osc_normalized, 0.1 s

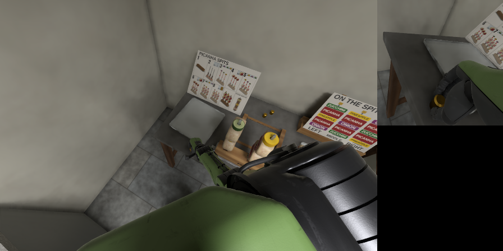R 439 -191 21, 4 13 -99, 96 -26 0, 18, tips 15 32 124, 24 65 125, 7 65 125, -10 40 65. Base. Camera 111 -27 953, 46 -20 -87, -40 -92 0

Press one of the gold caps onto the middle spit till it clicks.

[0.000, 0.000, 0.000, 0.000, 0.000, 0.000, 0.95, 0.000, 0.000, 0.000, 0.000, 0.000, 0.000, 0.000, 0.000, 0.000, 0.000, 0.000, -0.007, 0.000, 0.000, 0.000]
